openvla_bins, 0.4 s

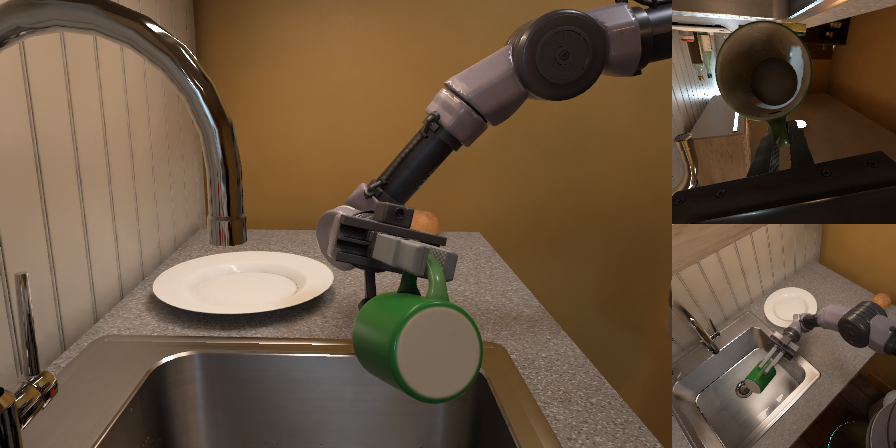R 78 32 441, 22 7 -97, 95 21 23, 14. Camera 306, 0 -97 -25

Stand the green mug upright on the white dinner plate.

129 130 124 138 128 129 0
